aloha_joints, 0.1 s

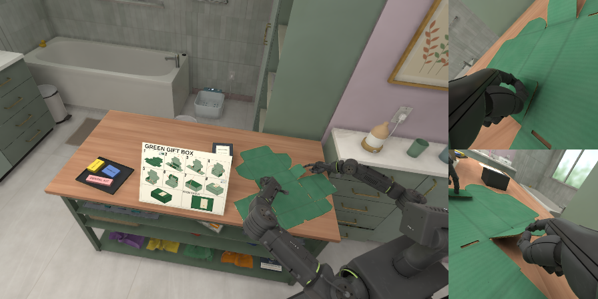R joints 62 53 -64 88 86 -38 7, 620 -203 36, 11 40 -91, 90 36 26, 0, tips 27 65 80, 21 99 99, 5 34 54, -8 31 50, -19 32 46. L joints 104 29 -123 86 75 -29 43, 625 83 18, 6 -4 -100, -88 48 -7, 0, tips 27 -65 79, 20 -82 105, 5 -34 54, -8 -32 49, -18 -31 46. Torso joints 610. Base. Camera 9 671 1074, 64 -32 -70, -38 -92 8
[1.809, 0.506, -2.148, 1.507, 1.317, -0.514, 0.757, 0.00, 0.027, -0.065, 0.079, 0.020, -0.082, 0.105, 0.005, -0.034, 0.054, -0.008, -0.032, 0.049, -0.018, -0.031, 0.046, 1.082, 0.925, -1.118, 1.530, 1.509, -0.668, 0.121, 0.00, 0.027, 0.065, 0.080, 0.021, 0.099, 0.099, 0.005, 0.034, 0.054, -0.008, 0.031, 0.050, -0.019, 0.032, 0.046, 0.610, 0.000, 0.000, 0.000]

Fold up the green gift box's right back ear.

[1.790, 0.476, -2.158, 1.468, 1.400, -0.534, 0.676, 0.00, 0.027, -0.066, 0.079, 0.023, -0.065, 0.107, 0.005, -0.033, 0.054, -0.008, -0.032, 0.049, -0.018, -0.031, 0.046, 1.227, 0.799, -1.215, 1.538, 1.293, -0.860, 0.317, 0.00, 0.028, 0.065, 0.080, 0.031, 0.099, 0.098, 0.005, 0.033, 0.054, -0.008, 0.031, 0.050, -0.019, 0.031, 0.046, 0.609, 0.000, 0.000, 0.001]
